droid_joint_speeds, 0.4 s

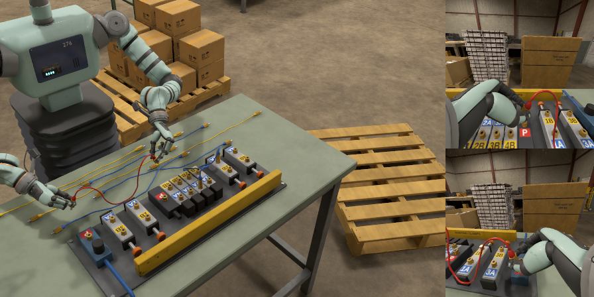R joints 17 25 4 105 70 -74 58, 526 -222 154, 19 72 -67, 98 -21 6, 4, tips 13 26 104, 13 48 106, 6 38 53. L joints 38 28 -31 105 43 -74 107, 554 54 188, 25 -68 -68, -95 -32 -3, 3, tips 13 -28 104, 14 -49 106, 5 -38 53. Torso joints 351. Base. Camera 1430 -464 1036, -58 52 -63, 66 75 2

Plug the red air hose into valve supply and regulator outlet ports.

[0.24, -0.22, 0.12, -0.84, 0.22, 0.57, -0.54, 1.00, 0.003, 0.016, -0.007, 0.003, -0.015, -0.006, 0.000, 0.000, 0.000, -0.18, -0.30, 0.03, -0.70, -0.66, 1.17, -0.10, 1.00, 0.000, 0.000, 0.000, 0.000, 0.000, 0.000, 0.000, 0.000, 0.000, 0.000, 0.000, 0.000, 0.000]
